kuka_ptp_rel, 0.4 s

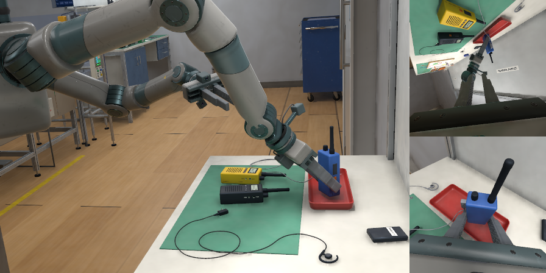R joints -54 126 -2 97 -4 -19 -39, 653 -630 861, 66 -17 -73, -24 -97 0, 55. L joints 57 -1 -63 86 -96 38 -38, 564 -349 1041, -2 -98 -22, 99 -5 15, 24. Torso joints 700. Camera -199 -1467 1336, 49 83 -27, 84 -53 -8

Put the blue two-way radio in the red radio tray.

R: PTP_REL {A1 -0.95, A2 -0.18, A3 0.71, A4 -0.20, A5 -0.23, A6 -0.35, A7 0.06}
R: GRIP(44.6)
